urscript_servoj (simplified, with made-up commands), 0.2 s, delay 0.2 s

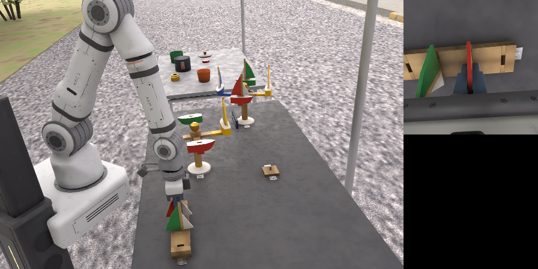R joints 73 27 142 -1 10 -20, 153 -307 61, 0 0 -100, 79 61 0, 5. Torso joints 533. Base. Camera -477 -873 737, 72 52 -46, 55 -83 -9
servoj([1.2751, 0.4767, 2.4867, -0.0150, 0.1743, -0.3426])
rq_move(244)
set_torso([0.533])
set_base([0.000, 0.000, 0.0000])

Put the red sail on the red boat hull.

servoj([1.2645, 0.3987, 2.4900, -0.0058, 0.2480, -0.3421])
rq_move(254)
